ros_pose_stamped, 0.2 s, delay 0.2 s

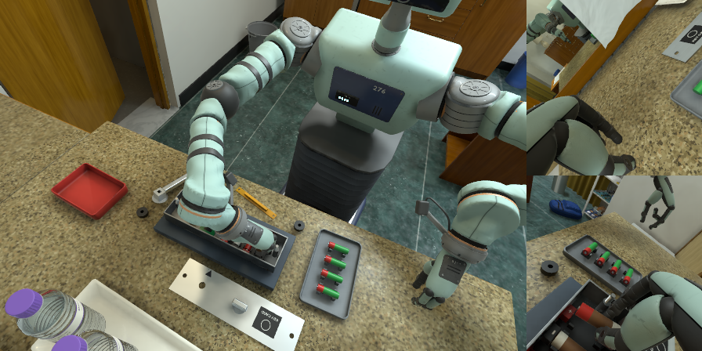R 612 -27 74, -21 -2 -98, -11 99 0, 3, tips 13 28 104, 15 49 105, 5 38 52. L 546 282 111, 1 0 -100, -99 -11 -1, 9, tips 13 -24 105, 13 -55 105, 5 -37 63. Base. Camera 852 72 646, -56 -27 -79, -52 85 8
right_pose: {position: {x: 0.6124, y: -0.0274, z: 0.0740}, orientation: {x: 0.055, y: -0.993, z: 0.007, w: 0.104}}
right_gripper: {position: 0.0028}
right_thumb: {thumb_x: 0.0129, thumb_y: 0.0281, thumb_z: 0.1037}
right_index: {index_x: 0.0152, index_y: 0.0491, index_z: 0.1054}
right_middle: {middle_x: 0.0054, middle_y: 0.0380, middle_z: 0.0523}
left_pose: {position: {x: 0.5457, y: 0.2819, z: 0.1109}, orientation: {x: -0.745, y: 0.668, z: -0.002, w: 0.002}}
left_gripper: {position: 0.0089}
left_thumb: {thumb_x: 0.0127, thumb_y: -0.0241, thumb_z: 0.1045}
left_index: {index_x: 0.0126, index_y: -0.0546, index_z: 0.1052}
left_middle: {middle_x: 0.0052, middle_y: -0.0367, middle_z: 0.0626}
base: {forward: 0.0000, left: 0.0000, turn_left: 0.000}

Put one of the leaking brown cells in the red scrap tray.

right_pose: {position: {x: 0.6200, y: -0.0438, z: 0.0901}, orientation: {x: 0.012, y: -0.994, z: 0.003, w: 0.105}}
right_gripper: {position: 0.0000}
right_thumb: {thumb_x: 0.0148, thumb_y: 0.0381, thumb_z: 0.1007}
right_index: {index_x: 0.0152, index_y: 0.0391, index_z: 0.1014}
right_middle: {middle_x: 0.0054, middle_y: 0.0375, middle_z: 0.0523}
left_pose: {position: {x: 0.5458, y: 0.2818, z: 0.1108}, orientation: {x: -0.745, y: 0.668, z: -0.002, w: 0.002}}
left_gripper: {position: 0.0095}
left_thumb: {thumb_x: 0.0126, thumb_y: -0.0233, thumb_z: 0.1046}
left_index: {index_x: 0.0130, index_y: -0.0544, index_z: 0.1051}
left_middle: {middle_x: 0.0050, middle_y: -0.0367, middle_z: 0.0626}
base: {forward: 0.0000, left: -0.0001, turn_left: 0.000}
